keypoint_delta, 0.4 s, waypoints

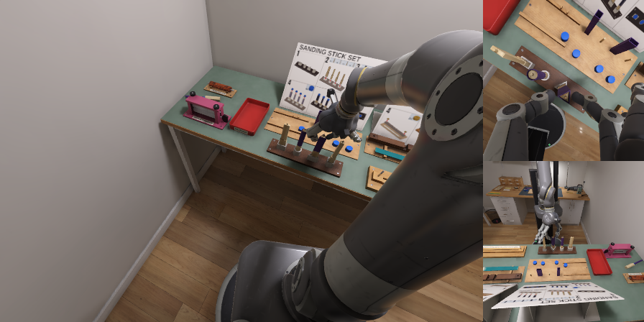R 301 561 506, 1 96 29, 99 -5 11, 30, tips 0 -28 176, 30 121 160, 0 26 178, -30 120 161. Base. Camera 715, 0 82 58, 100 0 0

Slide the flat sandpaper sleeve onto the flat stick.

R507466503496499504507499502t500497500i500503497m500503500r500502498 B500500500
